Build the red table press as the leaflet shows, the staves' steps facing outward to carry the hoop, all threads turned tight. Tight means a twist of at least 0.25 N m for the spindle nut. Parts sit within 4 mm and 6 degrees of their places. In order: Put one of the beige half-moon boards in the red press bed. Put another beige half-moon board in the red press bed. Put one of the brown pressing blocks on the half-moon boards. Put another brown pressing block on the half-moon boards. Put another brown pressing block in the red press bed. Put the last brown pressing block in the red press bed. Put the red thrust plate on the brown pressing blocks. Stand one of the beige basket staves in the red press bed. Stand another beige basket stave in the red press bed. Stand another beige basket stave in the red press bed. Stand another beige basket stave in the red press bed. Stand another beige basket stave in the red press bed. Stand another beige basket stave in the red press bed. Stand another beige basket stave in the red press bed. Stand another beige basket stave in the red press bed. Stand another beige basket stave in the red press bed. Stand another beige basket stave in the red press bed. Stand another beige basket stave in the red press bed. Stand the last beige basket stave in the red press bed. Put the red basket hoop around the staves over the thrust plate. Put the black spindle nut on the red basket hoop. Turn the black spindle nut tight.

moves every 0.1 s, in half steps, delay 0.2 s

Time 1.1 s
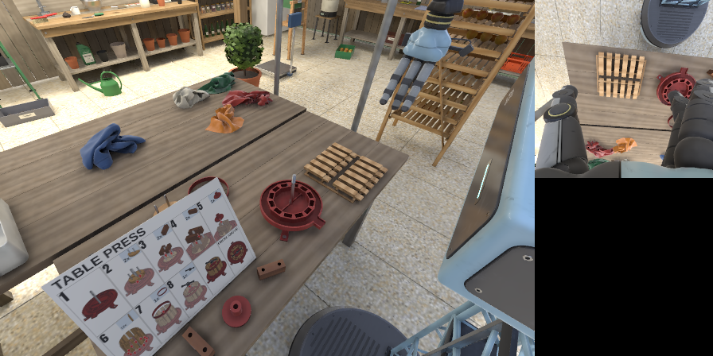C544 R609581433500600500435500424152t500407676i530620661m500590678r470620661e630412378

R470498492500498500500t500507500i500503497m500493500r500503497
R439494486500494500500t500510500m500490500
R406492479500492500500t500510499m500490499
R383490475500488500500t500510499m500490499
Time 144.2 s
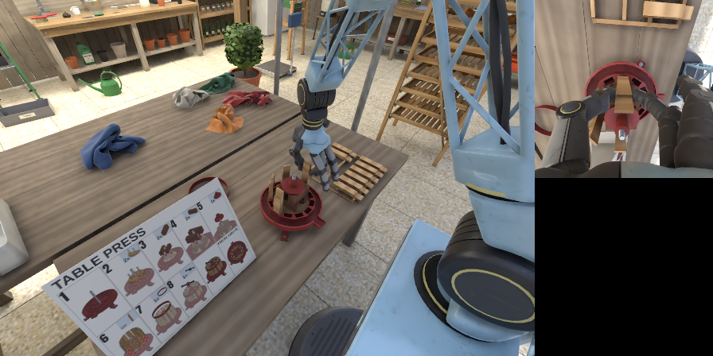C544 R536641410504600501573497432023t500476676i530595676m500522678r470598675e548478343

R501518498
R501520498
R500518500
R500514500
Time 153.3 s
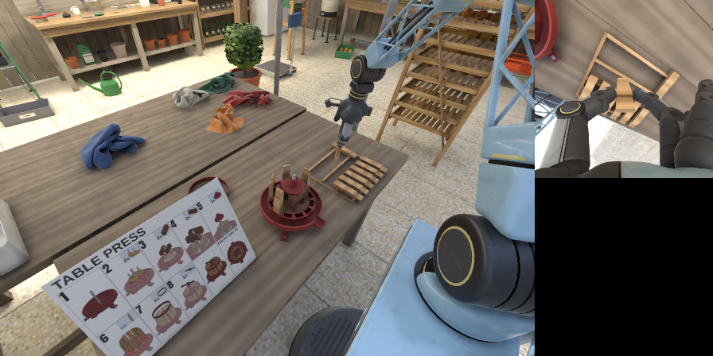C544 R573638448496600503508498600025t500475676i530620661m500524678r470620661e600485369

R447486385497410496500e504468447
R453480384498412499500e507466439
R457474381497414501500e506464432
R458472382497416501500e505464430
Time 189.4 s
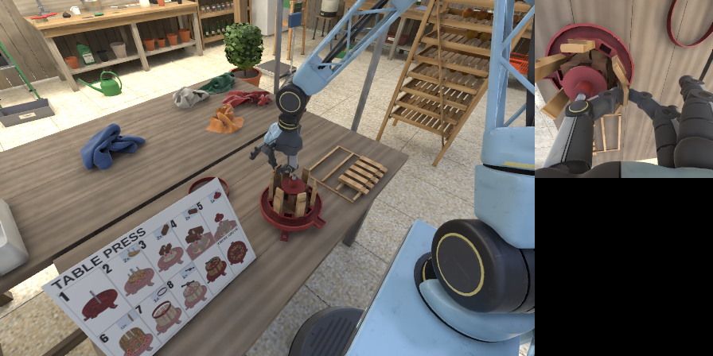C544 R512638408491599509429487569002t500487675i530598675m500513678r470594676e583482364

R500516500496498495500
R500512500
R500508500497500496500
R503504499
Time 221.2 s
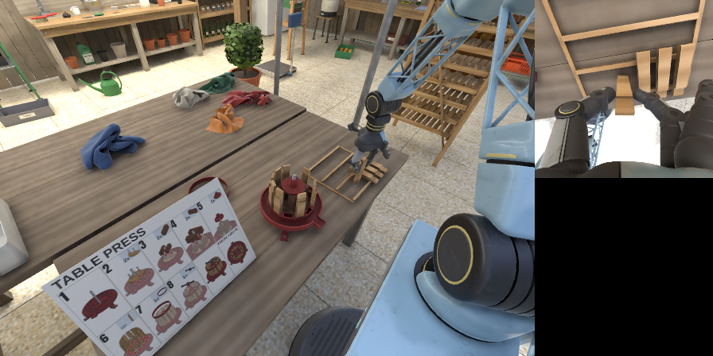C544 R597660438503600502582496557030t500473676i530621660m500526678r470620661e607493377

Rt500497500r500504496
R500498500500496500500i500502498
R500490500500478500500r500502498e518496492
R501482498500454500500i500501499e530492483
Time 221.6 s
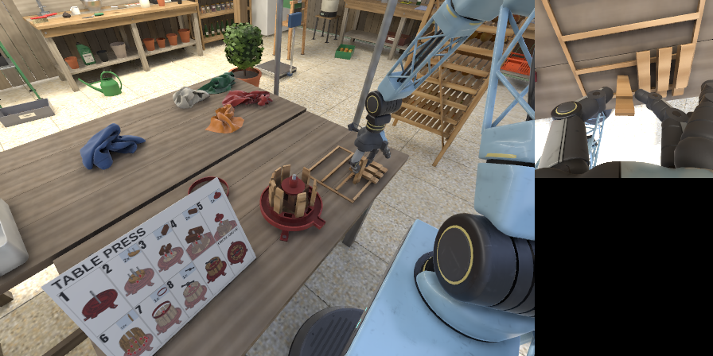C544 R597660438503600502580496560037t500469676i530624657m500529678r470624658e607493377

R502482497503426499500e539492480
R501486494504406497500e548494479
R503490495505400498500e556498479
R505492496505402498500e563502478
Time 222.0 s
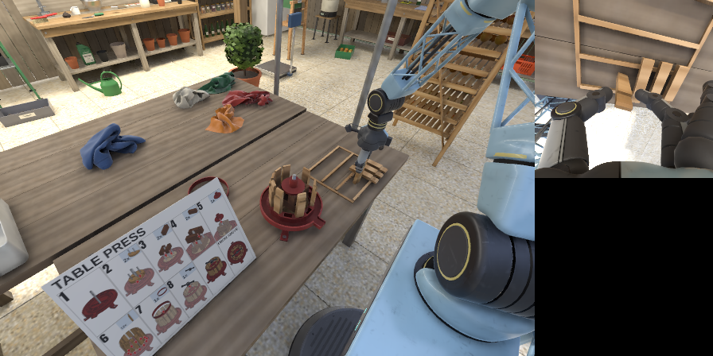C544 R598657437503600505541494591037t500469676i530624657m500529678r470624657e615491373

R504492497506408501500
R504490497505412503500
R504492497503424502500
R501496498503442502500
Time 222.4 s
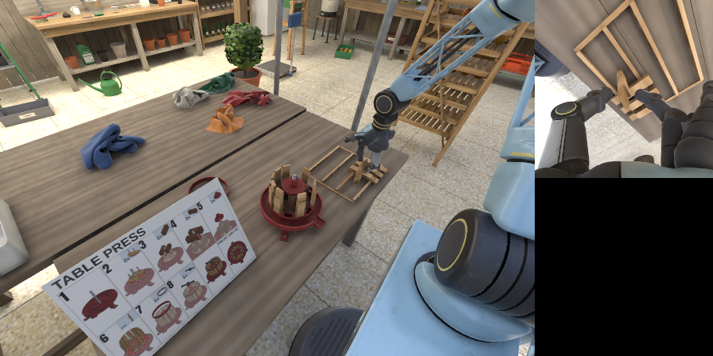C544 R598655437497599510471490595037t500469676i530624657m500529678r470624657e630492368

R501498498501462503500
R501498498499482502500
hold
R497500501500500500500
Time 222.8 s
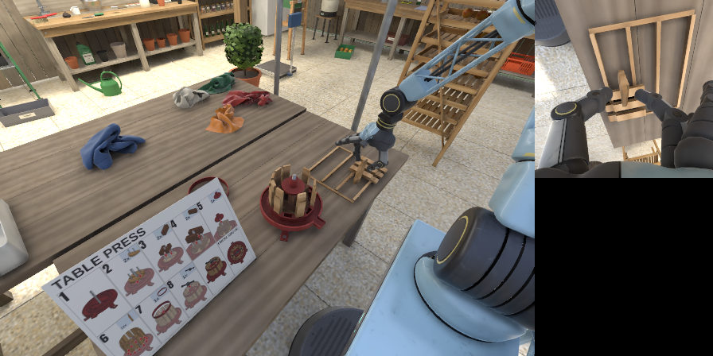C544 R599654436493599510443488581037t500469676i530624657m500529678r470624657e639495366

hold
hold
hold
R500500500500498500500t500502500m500498500
R501500503t500505500m500495500
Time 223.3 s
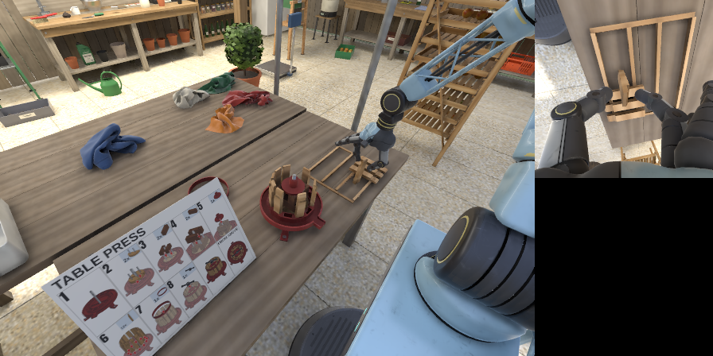C544 R599654436493599510443488581037t500469676i530624657m500529678r470624657e639495366

Rt500505500m500495500
Rt500505500m500495500
Rt500505500m500495500
Rt500505500m500495500
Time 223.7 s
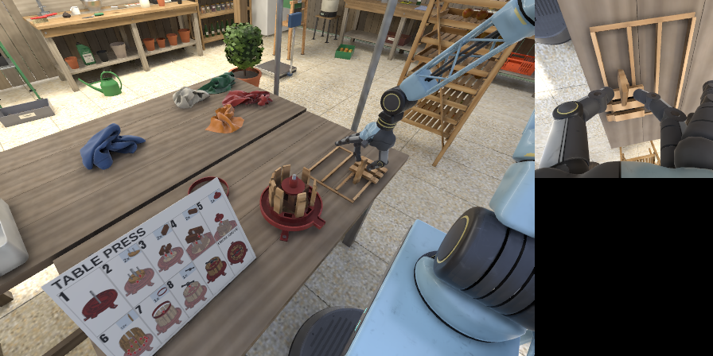C544 R599654437493599510442488581029t500473676i530624657m500525678r470624657e639495366

Rt500505500m500495500
Rt500505500m500495500
Rt500505500m500495500
Rt500505500m500495500
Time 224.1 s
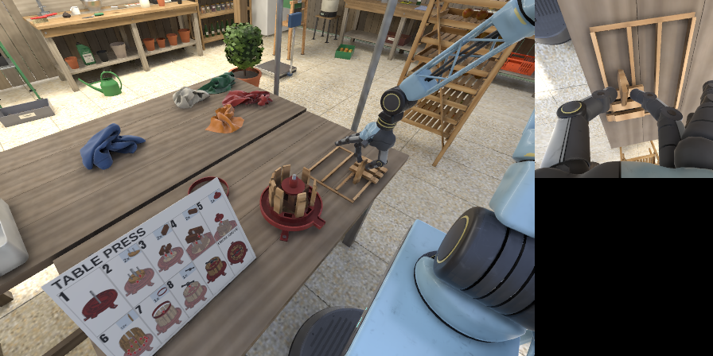C544 R599654437493599510442488581018t500478676i530624657m500519678r470624657e639495366

Rt500505500m500495500
Rt500505500m500495500
Rt500505500m500495500
R500496500t500505498i500499501m500491496r500499501e509502496
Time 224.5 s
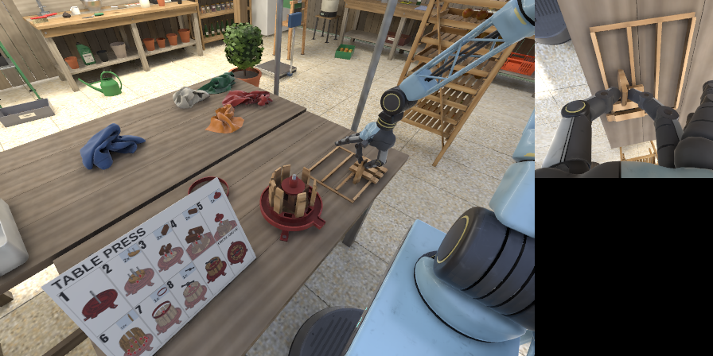C544 R599654437493599510442488581007t500483676i530624657m500514678r470624657e639495366

R500482500t500515493i500495504m500476488r500495505
R496464500500502500500t500524487i500493506m500463477r500493506
R468446496500512500500t500526485i500492506m500461475r500493506
R437438490500524500500t500526486i500492506m500460475r500492506
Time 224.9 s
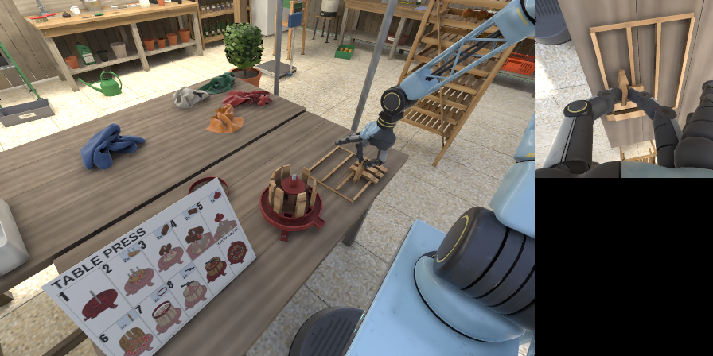C544 R599651437493599510442488581003t500486676i530622659m500512678r470622659e640494364

R409444486498536499500i500492506r500492506
R394454484498544499500i500492505r500492506e407460494
R393464486498548499500i500492505r500492505
R401472484497550501500i500492505r500493505
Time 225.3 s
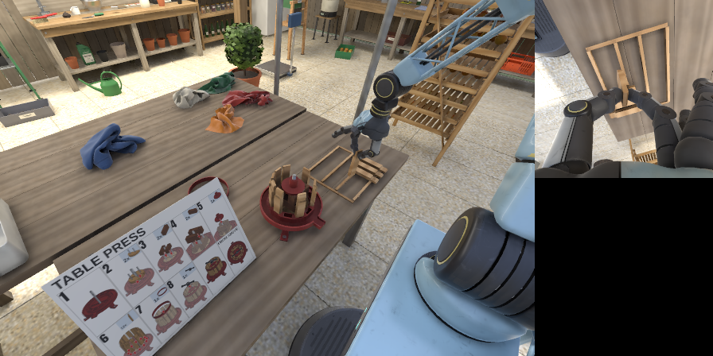C544 R584639434496599511461489591002t500487675i530612666m500512678r470612667e623484360

R404474483499552502500i500492505r500495503
R403472485500550500500i500492504r500496502
R400470485500546500500i500491504r500500499
R393474481502536501500r500498501e435492493
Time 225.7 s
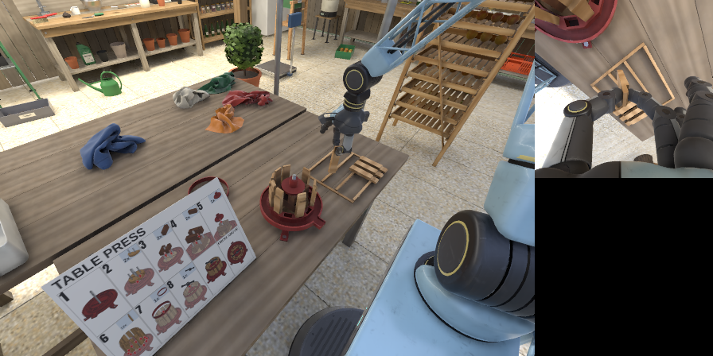C544 R562633431500599511498489599002t500487675i530602672m500512678r470605672e603478358

R387480473502524501500i500496502r500496502e440496496
R398494465502512501500r500494503e445500499
R422512463
R454524467r500497501
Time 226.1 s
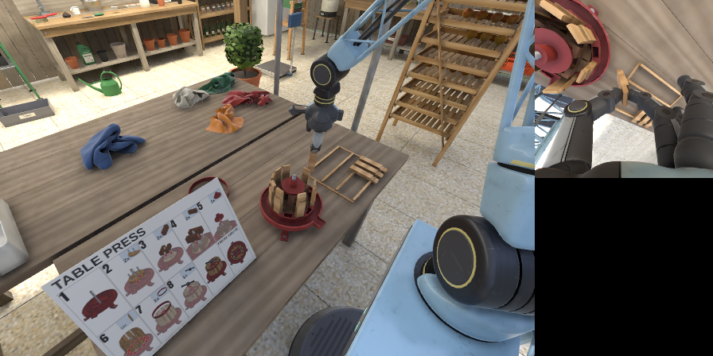C544 R538628426502599511522489597002t500487675i530595676m500512678r470601674e589477357

R481526476r500497501
R494520485r500497501
R499510493
hold
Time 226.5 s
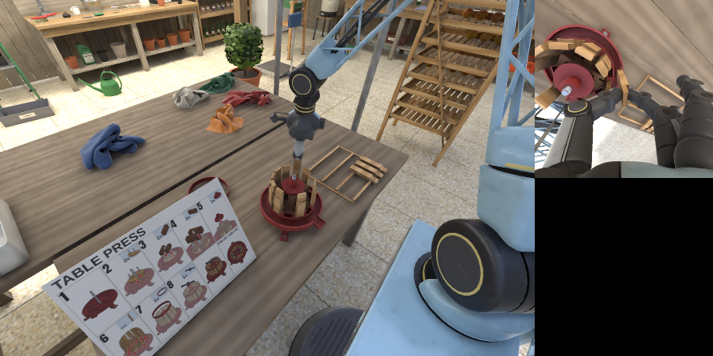C544 R530633419502599511523488597002t500487675i530594676m500512678r470596676e584478358

hold
hold
hold
R500500500500502500500
hold
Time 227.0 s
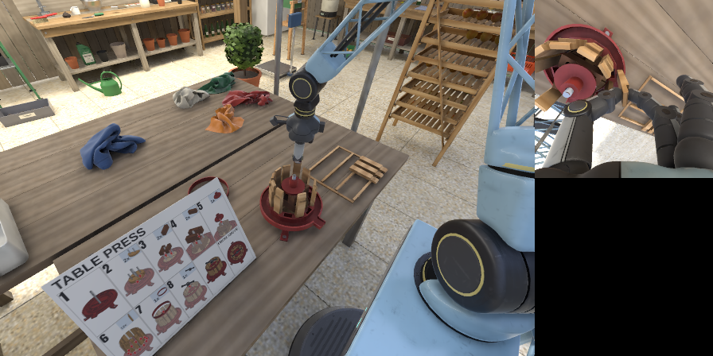C544 R529633419502599511522488597002t500487675i530594676m500512678r470595676e584478358

hold
R498500492501500498500
R495502484
R495502481503500499500
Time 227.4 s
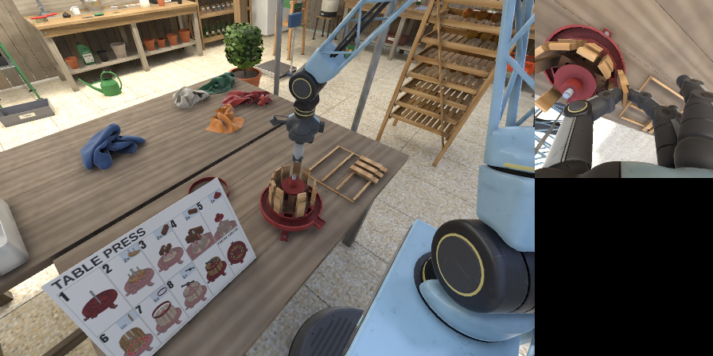C544 R529633418503599512523488597002t500487675i530594676m500512678r470595676e584478358

R496502482504500497500
R495502484
R493500487
R498500492
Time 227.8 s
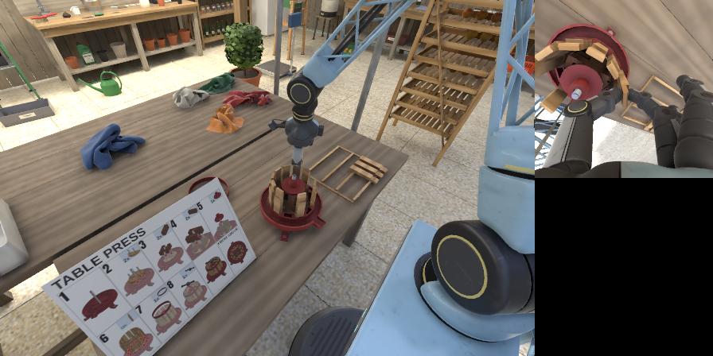C544 R528634414504599514523486596002t500487675i530594676m500512678r470595676e581477355

R498500495
R499502497
R501504498
R501504498
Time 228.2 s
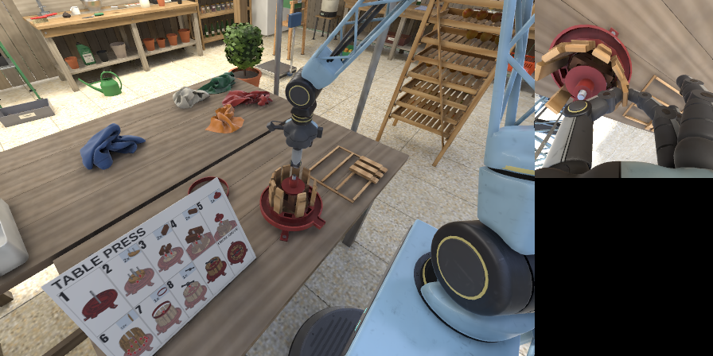C544 R528634413504599514523486596002t500487675i530594676m500512678r470595676e580477355

R500504500
R500506500
R500508500
R500510500
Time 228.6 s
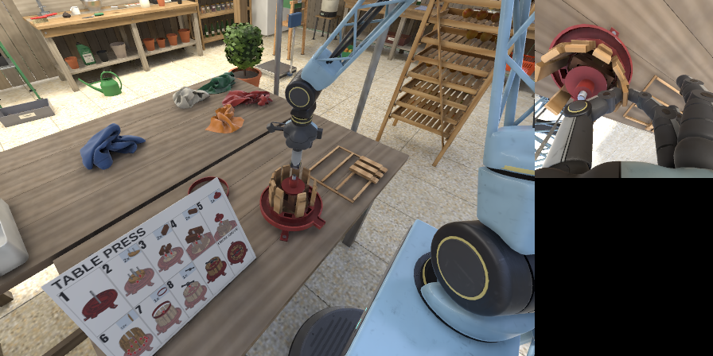C544 R528635413504599513523486596002t500487675i530594676m500512678r470595676e580477356

R500510500
hold
hold
hold
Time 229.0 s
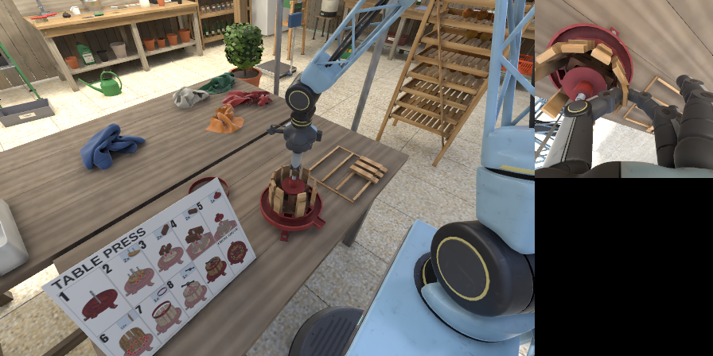C544 R528637413504599513523486596002t500487675i530594676m500512678r470595676e579478357

R500508500e505506512
R500514500496500503500e509512521
R502516501494500503500
R502514501492502502500
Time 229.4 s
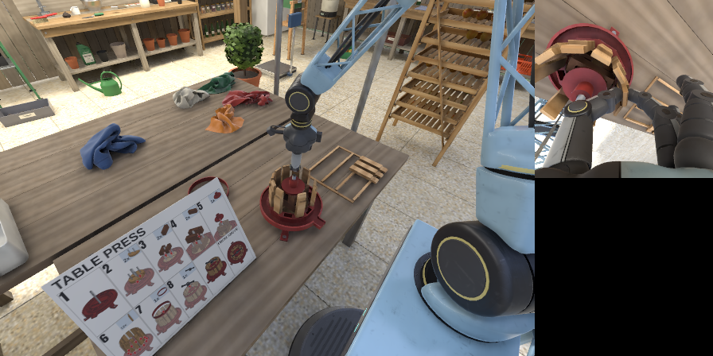C544 R528639413503599512523487596002t500487675i530594676m500512678r470595676e580479359

R500512500
R498510499496500503500
R498506499
hold
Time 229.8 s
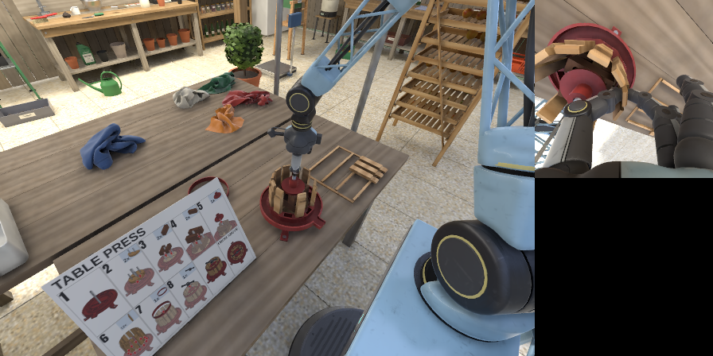C544 R528642413502600509524491597002t500487675i530594676m500512678r470595676e581481362

hold
hold
Rt500513494m500478489
R501498498t500501500m500499500
Rt500499500m500501500
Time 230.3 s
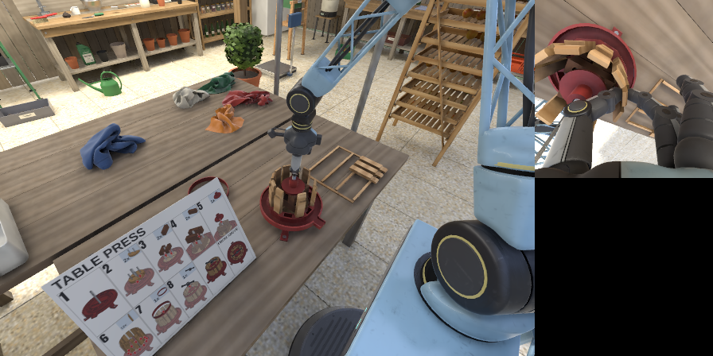C544 R528642413502600509524491597002t500486675i530594676m500512678r470595676e581481363

hold
R499500502500500500500t500500499m500500499
R499498502t500499499m500500499
R500492500t500495500i500502499m500504500r500502499
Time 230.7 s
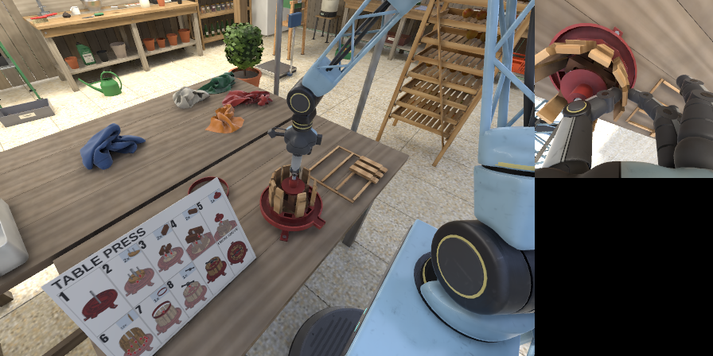C544 R528642413502600509524491597007t500484675i530594676m500514678r470595676e581481363

R500484500t500493500i500515492m500506500r500515492
R500472500i500520489m500505500r500517491
R500464500t500498500i500517490m500502500r500516490
R501474498i500514490r500515489
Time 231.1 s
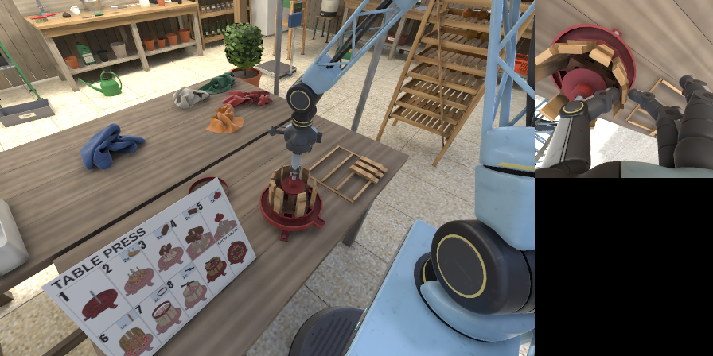C544 R528638413502600509524491597017t500479675i530607670m500519678r470607670e582479360

Ri500511491r500513490
Ri500509493
hold
R502498501t500497500m500503500
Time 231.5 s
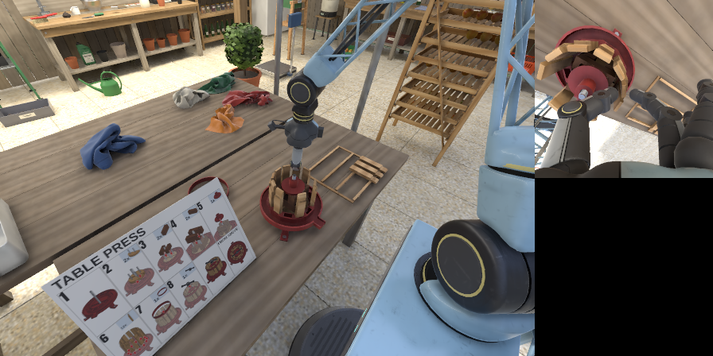C544 R528635413502600509524491597018t500478675i530622659m500520678r470623659e583478358

R514490503500504500500t500494500m500506500r500501499
R535480508500508500500t500491500m500508500
R568476518500510500500e541488480
R596482529498512499500m500504500
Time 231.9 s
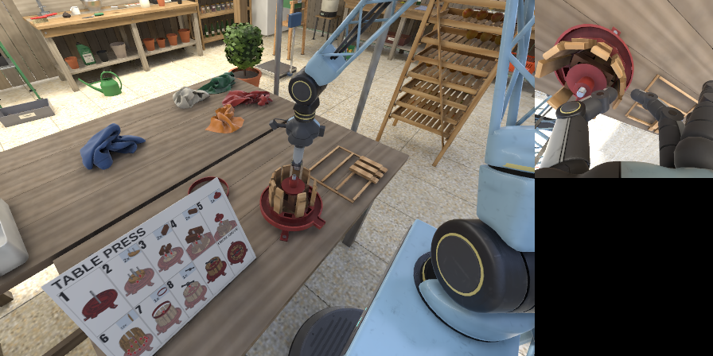C544 R531633414502600509527491596028t500474675i530624657m500525678r470624657e585477356

R613502540497518501500
R614522546497524501500
R614538546498528499500
R612548542500528500500e541524537
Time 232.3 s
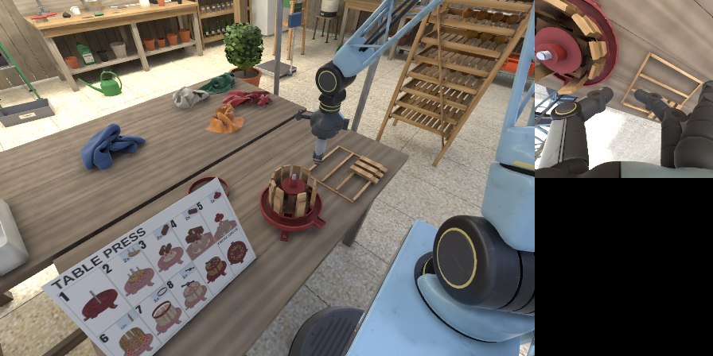C544 R554633422503600507539493592036t500469675i530624657m500528678r470624657e596476355

R610554537500528500500
R612556533500528500500
R610558532500530500500
R609556534500532500500e543538542
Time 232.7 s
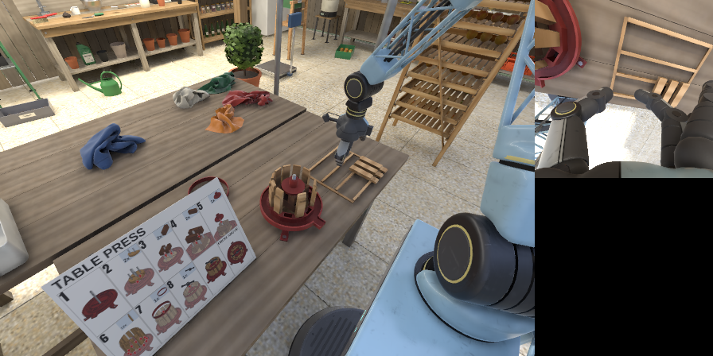C544 R582646432503600505560494579036t500469675i530624657m500529678r470624657e605482364

R610558537500534500500e547542543
R606558537500534500500e543546545
R583562528500528500500e532546545
R556564518501520498500e518546545
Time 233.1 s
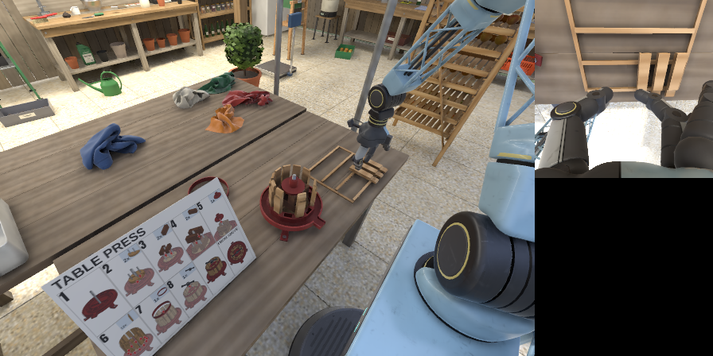C544 R603657438503600503577496564036t500469675i530624657m500529678r470624657e616492374

R526552510501510498500e503534536
R507534504e493520524
R497518501
R498508499
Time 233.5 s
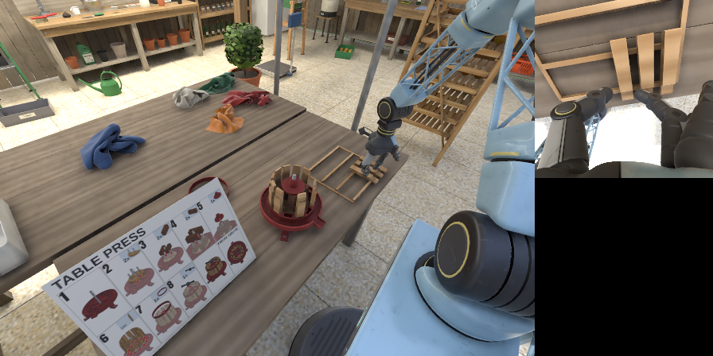C544 R610668441503600502582496557036t500469675i530624657m500529678r470624657e619500382

hold
hold
hold
hold
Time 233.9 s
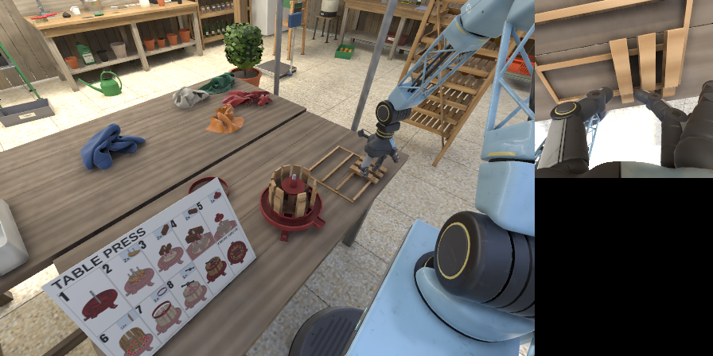C544 R610669441504600502582495557036t500469675i530624657m500529678r470624657e618500382

R498512499
R498524499
R500524500
R501514498
R495504493
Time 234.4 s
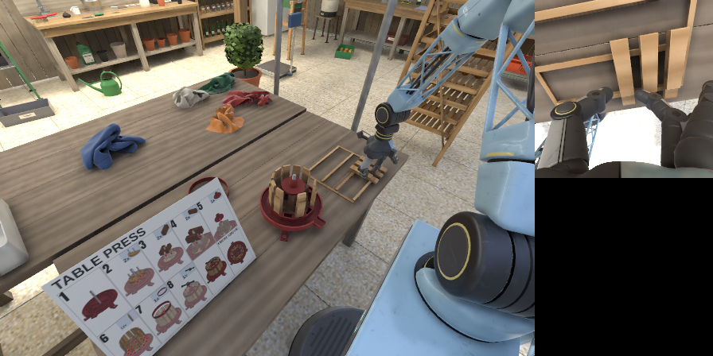C544 R610673441504600502582496557036t500469675i530624657m500529678r470624657e618503385

R490502490
R488500489
R488500489
R494504494
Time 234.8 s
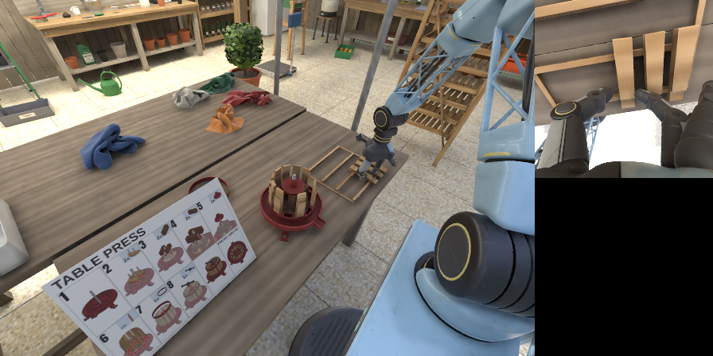C544 R609674440504600503582495557036t500469675i530624657m500529678r470624657e616502385

R500510500
R503514502
R502512501
R500508500
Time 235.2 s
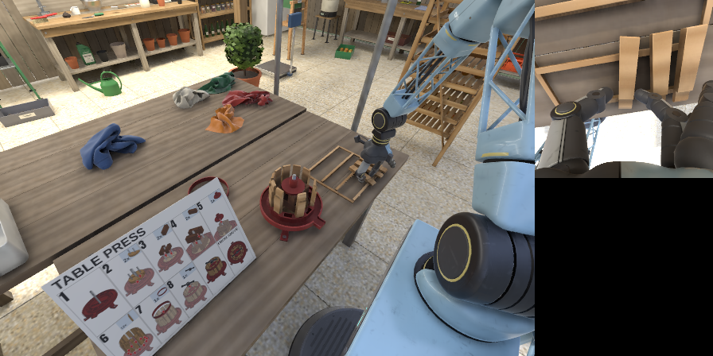C544 R608676439504600503582495557036t500469675i530624657m500529678r470624657e615503386

hold
hold
R500498500
hold
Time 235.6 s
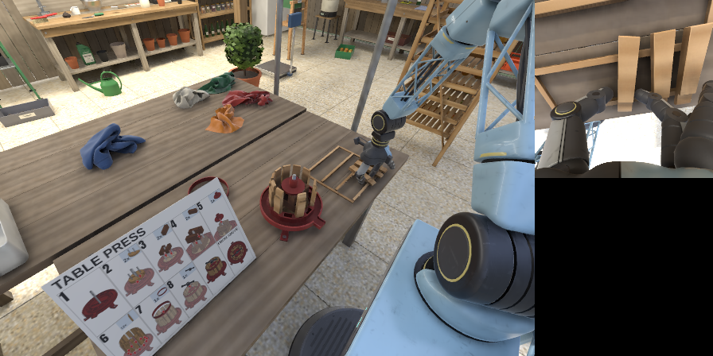C544 R608677439504600502582495557036t500469675i530624657m500529678r470624657e615504387

hold
Rt500502500m500497500
Rt500506500m500495500
hold
Rm500495500
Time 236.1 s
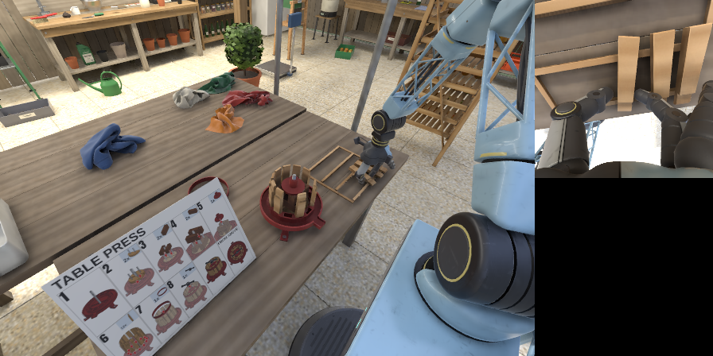C544 R608677439504600503582495557032t500471675i530624657m500526678r470624657e615504387

Rt500504500m500495500
Rt500504500
Rt500499500i500499501m500499499r500499501
Rt500499500i500498502r500498502
R501490503503500502500i500497502r500497503
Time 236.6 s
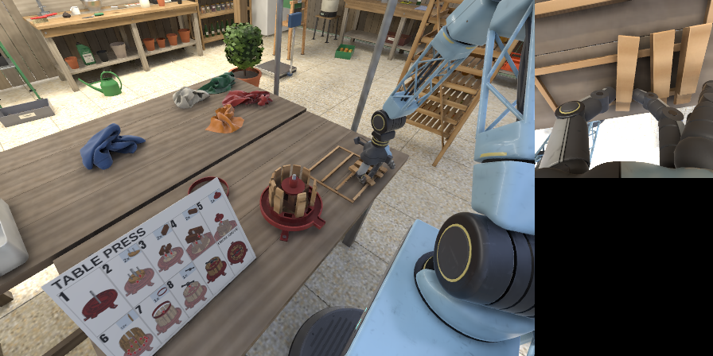C544 R608677439504600503582495557024t500475676i530624657m500523678r470624657e615504387

R502472508510500506500t500501500i500499501m500499500
R502452513515498511500i500499501
R495440518519498515500i500499501r500500499
R486438520519500515500i500499500r500500499
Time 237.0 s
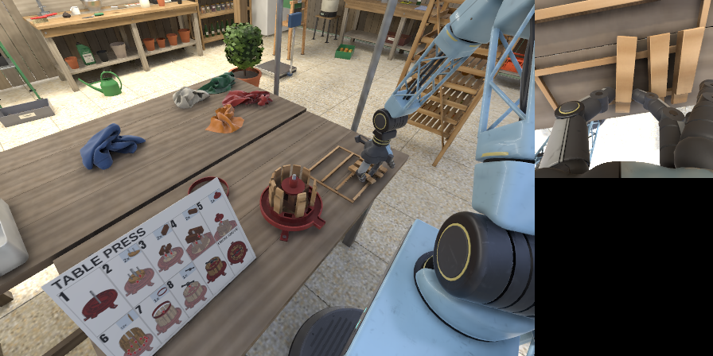C544 R608673440501600507582495557025t500474676i530623659m500523678r470622660e619500382

R483442522518500513500r500500499e541474452
R482452524513500510500i500499500r500499501
R486464520
R491476516495500497500
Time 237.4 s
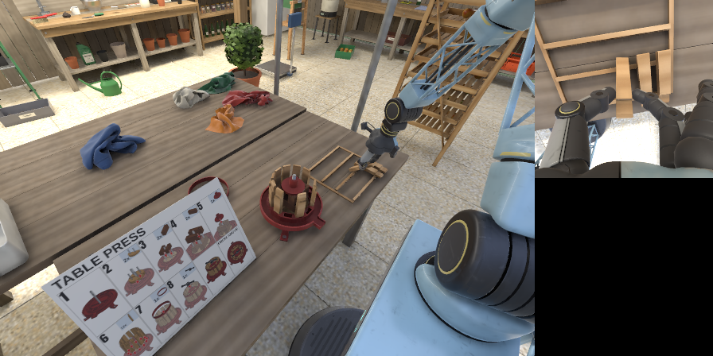C544 R605660445492597521582495557025t500474676i530621660m500523678r470621659e626494372

R495490504484498488500
R501500498477498485500
R504504497475500484500
R502508497480500486500
